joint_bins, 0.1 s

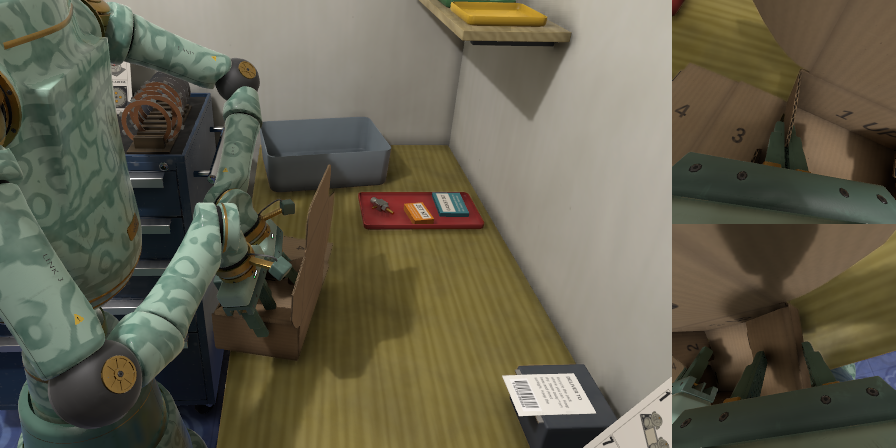R joints 32 29 -67 117 56 -105 119, 359 -74 875, 31 12 -94, -23 -95 -20, 49. L joints 70 23 -124 105 36 -82 138, 419 100 828, 61 -2 -79, -6 -100 -2, 2. Torso joints 414. Base. Camera 391 -804 1507, 10 85 -52, 99 -10 3

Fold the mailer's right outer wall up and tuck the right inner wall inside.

128 122 124 120 123 118 135 107 128 128 128 128 128 128 128 0 128 128 128 128
